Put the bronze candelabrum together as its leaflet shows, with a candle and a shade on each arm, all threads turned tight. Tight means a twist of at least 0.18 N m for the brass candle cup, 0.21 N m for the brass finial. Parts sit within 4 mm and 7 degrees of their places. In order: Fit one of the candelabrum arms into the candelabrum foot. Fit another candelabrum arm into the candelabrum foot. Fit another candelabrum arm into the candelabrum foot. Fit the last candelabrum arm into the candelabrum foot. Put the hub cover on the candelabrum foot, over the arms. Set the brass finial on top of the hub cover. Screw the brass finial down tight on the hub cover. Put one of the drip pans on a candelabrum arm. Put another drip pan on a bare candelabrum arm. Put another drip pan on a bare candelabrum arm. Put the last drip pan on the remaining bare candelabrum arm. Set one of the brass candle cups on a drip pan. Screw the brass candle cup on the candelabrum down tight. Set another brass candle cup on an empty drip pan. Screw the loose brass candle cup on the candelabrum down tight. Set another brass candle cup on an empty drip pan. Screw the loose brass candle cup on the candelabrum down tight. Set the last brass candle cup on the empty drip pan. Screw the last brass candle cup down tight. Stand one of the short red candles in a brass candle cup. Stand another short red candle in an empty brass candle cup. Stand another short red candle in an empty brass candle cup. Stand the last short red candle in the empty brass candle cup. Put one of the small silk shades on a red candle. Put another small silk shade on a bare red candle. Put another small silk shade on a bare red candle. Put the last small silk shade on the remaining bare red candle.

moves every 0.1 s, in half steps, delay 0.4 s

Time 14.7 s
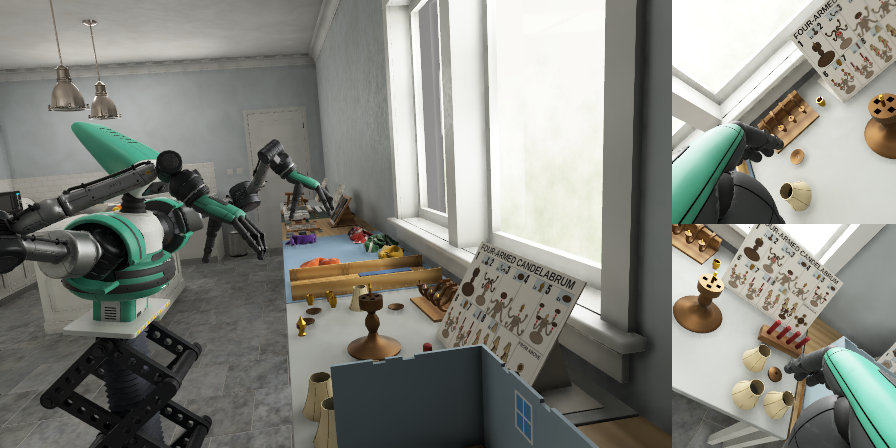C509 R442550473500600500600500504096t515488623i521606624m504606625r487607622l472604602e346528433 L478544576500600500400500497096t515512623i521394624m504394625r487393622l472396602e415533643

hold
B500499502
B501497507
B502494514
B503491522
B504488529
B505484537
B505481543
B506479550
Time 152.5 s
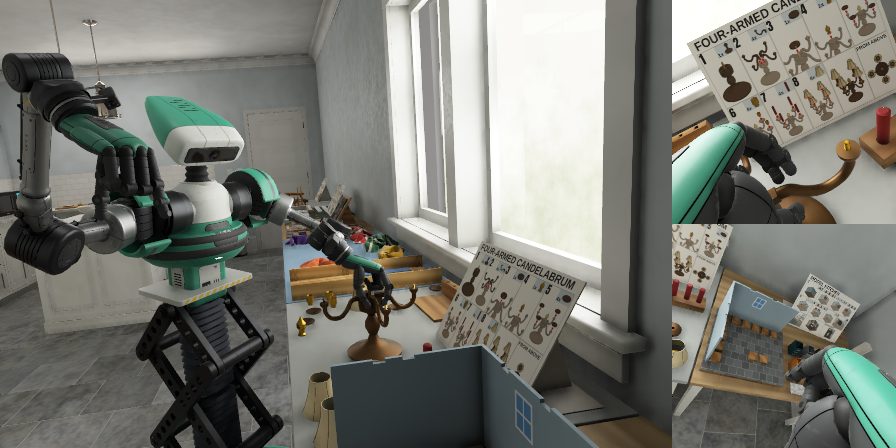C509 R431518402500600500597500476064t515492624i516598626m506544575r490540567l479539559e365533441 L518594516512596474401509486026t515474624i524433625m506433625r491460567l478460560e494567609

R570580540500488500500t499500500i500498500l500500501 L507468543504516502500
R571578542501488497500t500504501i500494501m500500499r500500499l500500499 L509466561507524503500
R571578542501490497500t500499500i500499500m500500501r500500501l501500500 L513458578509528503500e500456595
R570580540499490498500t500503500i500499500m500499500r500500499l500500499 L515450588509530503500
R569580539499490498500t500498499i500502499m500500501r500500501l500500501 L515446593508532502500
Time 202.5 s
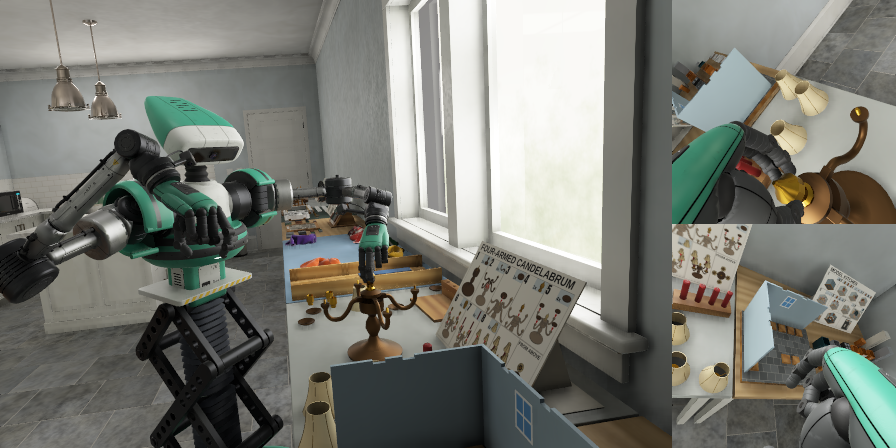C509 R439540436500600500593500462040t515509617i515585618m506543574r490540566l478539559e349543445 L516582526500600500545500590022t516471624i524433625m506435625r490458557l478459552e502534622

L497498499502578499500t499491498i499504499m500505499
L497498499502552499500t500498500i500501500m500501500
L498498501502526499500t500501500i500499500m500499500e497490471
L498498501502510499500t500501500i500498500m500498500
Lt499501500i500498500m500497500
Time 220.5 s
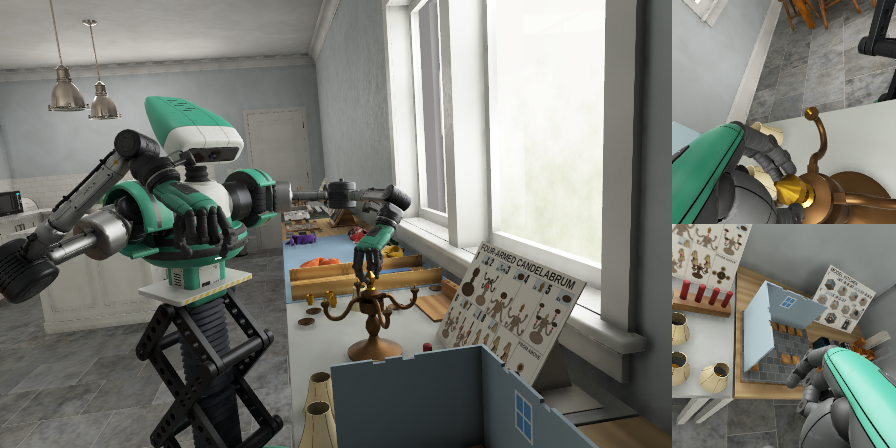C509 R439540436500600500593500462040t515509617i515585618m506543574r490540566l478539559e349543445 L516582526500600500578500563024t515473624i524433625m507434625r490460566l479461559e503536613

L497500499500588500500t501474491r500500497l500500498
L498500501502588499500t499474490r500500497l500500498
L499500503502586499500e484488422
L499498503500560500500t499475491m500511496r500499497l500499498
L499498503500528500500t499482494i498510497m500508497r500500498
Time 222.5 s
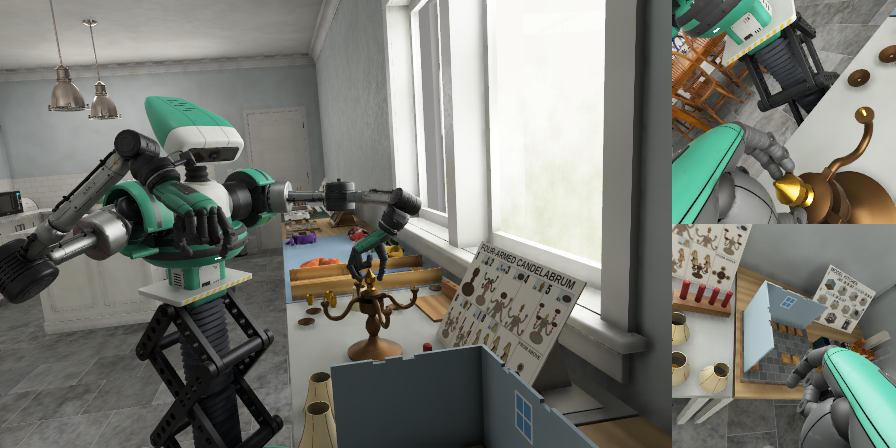C509 R439540436500600500593500462040t515509617i515585618m506543574r490540566l478539559e349543445 L516582526500600500598500482036t515478624i524428625m506428625r490459564l478460558e501534589

L499498503498408501500t500493500i500507500m500507500l500500501
L499498503498414501500t500495500i500506500m500505500e497496590
L500498500497436499500t500491498i499504499m500504499r500500499l500500499
L500498500497464499500t500498500i499500500m500502500r500500501l500501500
L499498498500486500500t500499500i500501500m500501500
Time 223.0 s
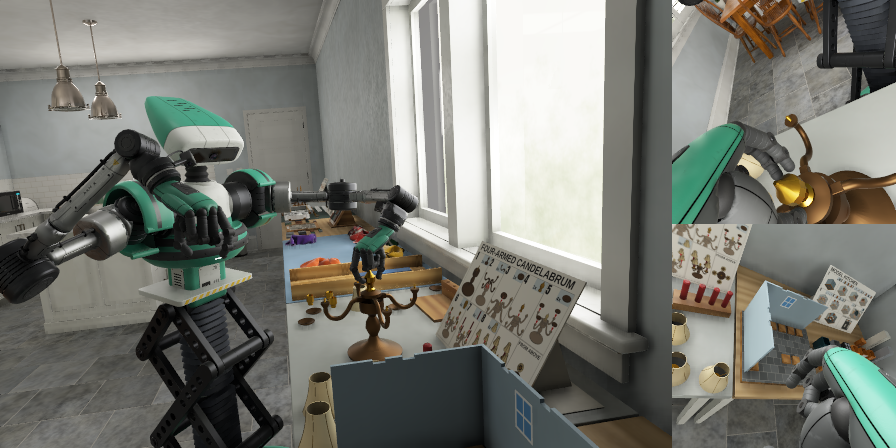C509 R439540436500600500593500462040t515509617i515585618m506543574r490540566l478539559e349543445 L516582526500600501585500552032t515476624i524430625m506430625r490459566l479461559e503536609

L499498498500498500500t502488497i499507498m500506498r500500499l500500499
L500500500500526500500t503481494i499511497m500509497r500500497l501500497
L500500500500560500500t502484495i499508498m500506498l501499497
L499500498500582500500t501483495i499509498m500507498r500500497l501499497
L499500498500588500500t500480494i499511497m500508497r500500497e500494409
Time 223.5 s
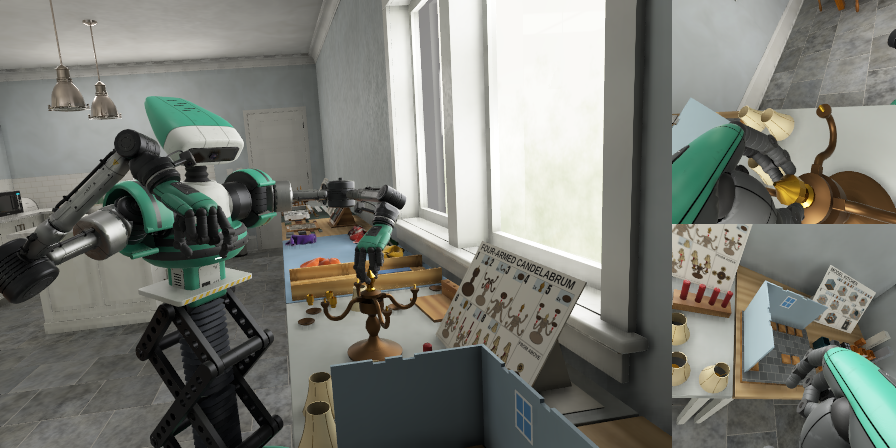C509 R439540436500600500593500462040t515509617i515585618m506543574r490540566l478539559e349543445 L516582526500600500565500576024t515473624i524433625m506434625r490459566l478461559e502535618

L497500499500590500500t500478492i498512496m500509496r500500497l500500498
L498498501502588499500t499475491i498513496m500510496r500500497l500500498
L498498501502562499500l500500498
L498498501502528499500t498479493i499511497m500508497r500500498
L499498503500504500500t498491498i500505499m500503499r499500500
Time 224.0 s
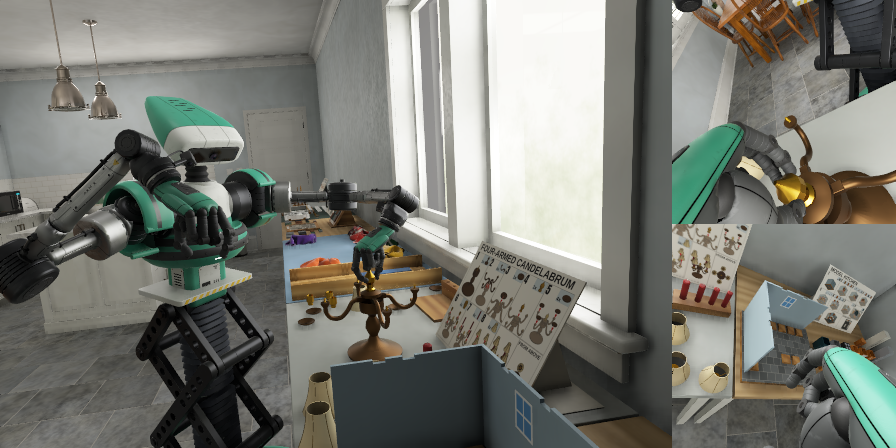C509 R439540436500600500593500462040t515509617i515585618m506543574r490540566l478539559e349543445 L516582525500600499598500520021t518471624i524434625m506436624r490460561l479460555e503535600

L499498503500494500500t499500500i500499500m500499500r500500501l500500501
Lt499501500m500498500
L499500503502496499500t499501500i500498500m500498500
Lt499502500i500498500m500498500
Lt499503500i500497500m500496500
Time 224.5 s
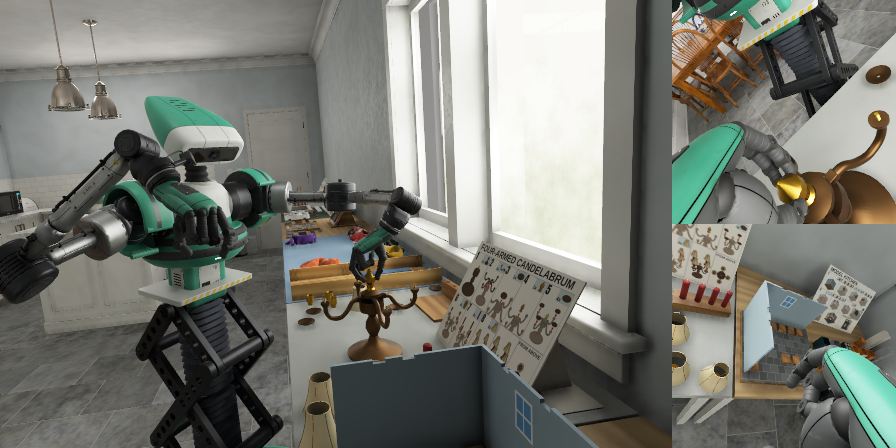C509 R439540436500600500593500462040t515509617i515585618m506543574r490540566l478539559e349543445 L516582525500600500600500494023t520472624i524433625m505436624r490460559l479460553e502535592

Lt500503500i500498500
Lt499503500m500497500r500500502l500500501
Lt498502500i500499500m501498500l501501502
L500498500500494500500t497502500i500499500m501498500r500500502l501502503
L500500500500486500500i500499500m501498501r500500502
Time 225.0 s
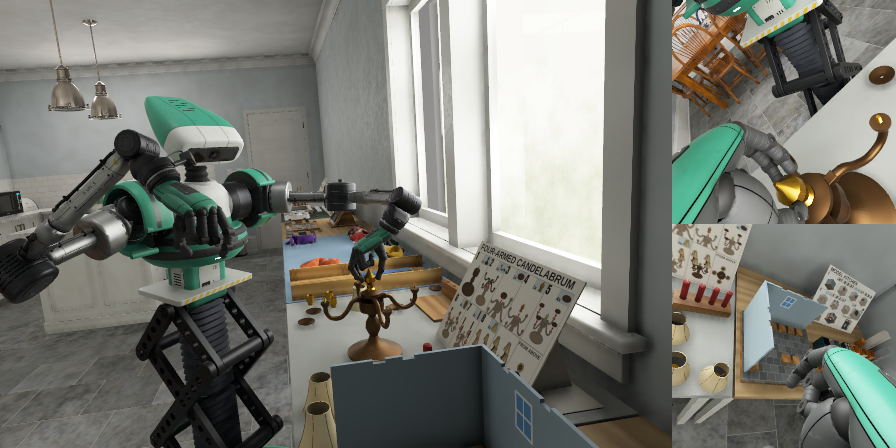C509 R439540436500600500593500462040t515509617i515585618m506543574r490540566l478539559e349543445 L516582526500600500600500496031t518476624i524429625m505431624r491460560l479460554e502535593

L500500500500458500500r500500502l500500502e506502542
L501500502500428500500t499498500i500501500m500501500r499500504l500499503
L502498503498412501500t499493500i500507500m500507500e509498590
L499500503498414501500t500488500i500511500m500512500
L498498501498436501500t500498500i500501500m500501500
L500498500498462501500t501491498i499503499m499503498r500500498l500500499
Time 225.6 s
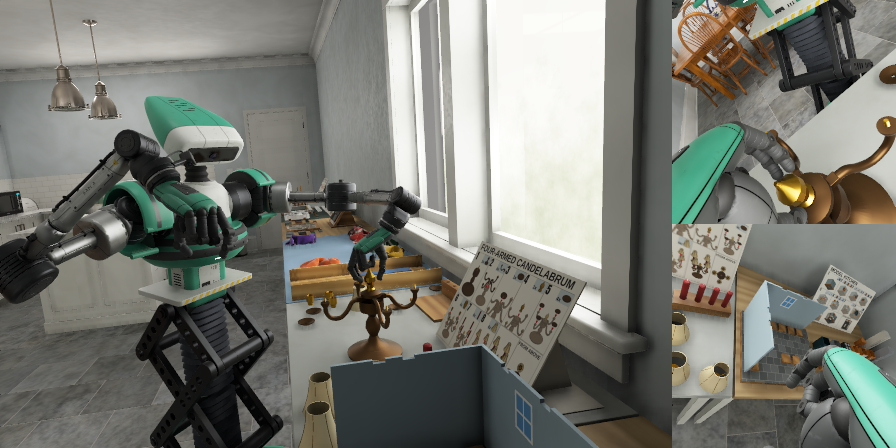C509 R439540436500600500593500462040t515509617i515585618m506543574r490540566l478539559e349543445 L516582525500600501599499516035t516478624i524428625m507428625r491460564l479462558e503536600

L500500500500484500500t504479492i498508497m499508495r500500497l500500497
Lt504471488i498513495m499512494
Lt504473489m500511495r500500497l501499497
L499498498497502499500t505472489i498515495m500513495r500500497
L499498498499528498500i498515496l501499498
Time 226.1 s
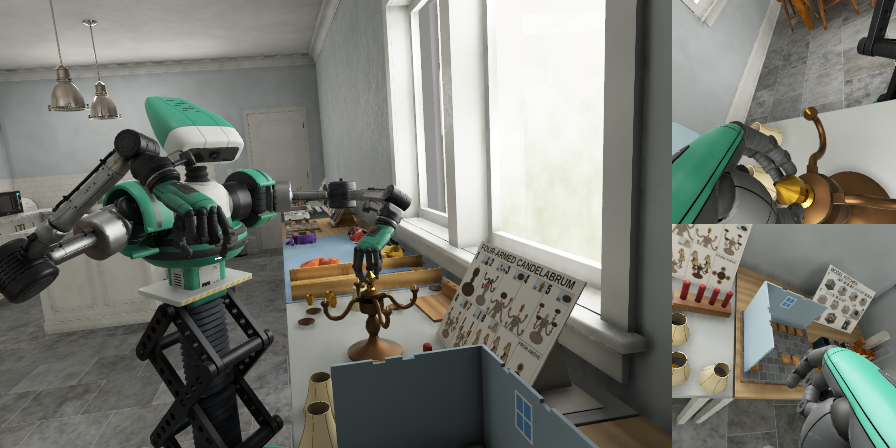C509 R439540436500600500593500462040t515509617i515585618m506543574r490540566l478539559e349543445 L516582526500600500575500566023t514472624i524433625m506434625r490460565l479461559e503536614

L499498498500560500500r500500497l500500498
L499498498500582500500l500500498
L497498499500588500500e496492410
L497498502502590499500t497472489i498516495m500510496r500499497l500499498
L498498504502588499500
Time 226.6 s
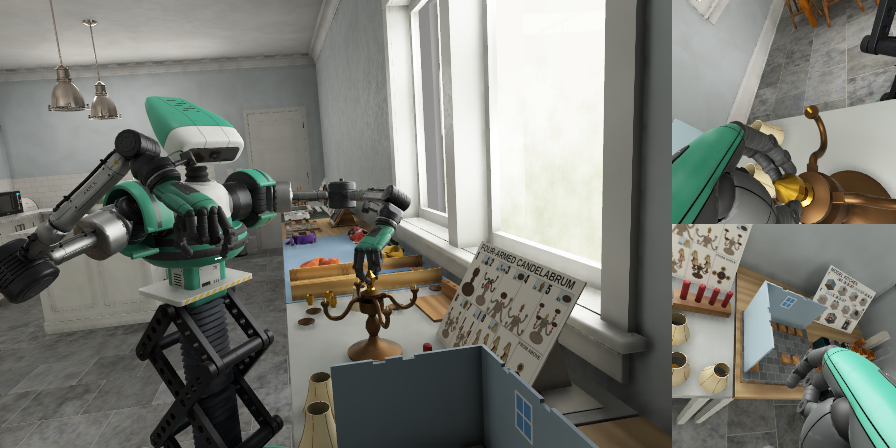C509 R439540437500600500593500462040t515509617i515585618m506543574r490540566l478539559e349543445 L517582526501600500583500556021t516470624i524434625m506435624r490460561l479460555e503536609

L498498504502562499500t492472489
L499498506502530499500t493476491i498515495m501507497r500499499l500499499
L500498507502506499500t495490498i499506499m500502499
L500498507500496500500t498501500i501500500m500499500r500500501l500500501
Lt498501500i501499500m500498500r500501501l500501501
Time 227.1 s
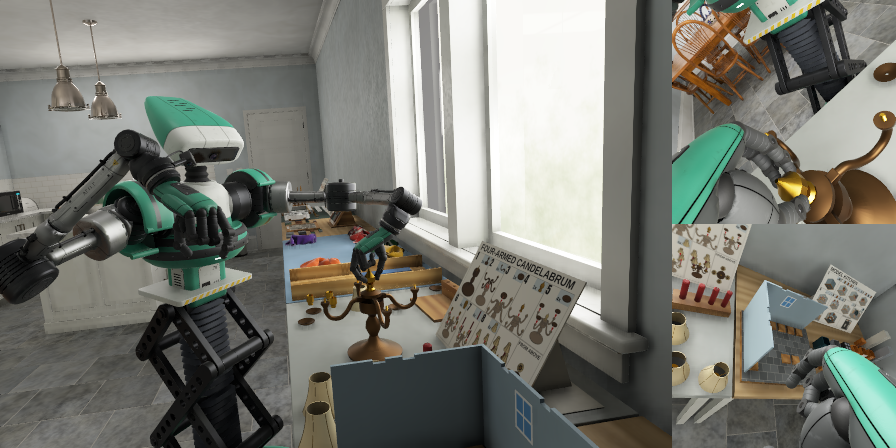C509 R439540436500600500593500462040t515509617i515585618m506543574r490540566l478539559e349543445 L516582525500600499599500485019t524470623i524433625m505438624r490459557l478459552e501535589

Lt499502500i500498500m500497500
Lt499501500i500498500m500497500
Lt499504500i500496500m500496500
Lt496506500m501494500r500500503l501501503
Lt494505501i500499500m501495501r500501504
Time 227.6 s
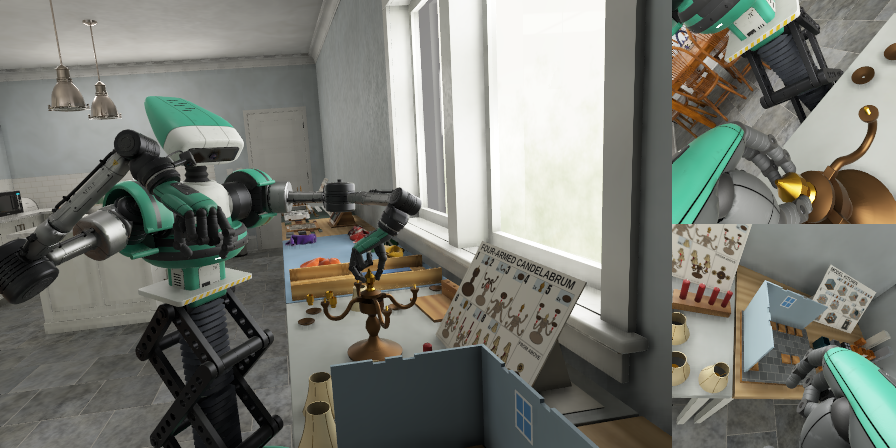C509 R439540436500600500593500462040t515509617i515585618m506543574r490540566l478539559e349543445 L516582525500600499598500481024t524472624i524431625m505436624r490459558l478459552e501535589

Lt494503501m501497501
L500498500500494500500t496501500r500499504l500500502
L500498500500486500500t497500500r500499504
L501500502500458500500l500500502e509498535
L501500502500428500500t499500500r500500502
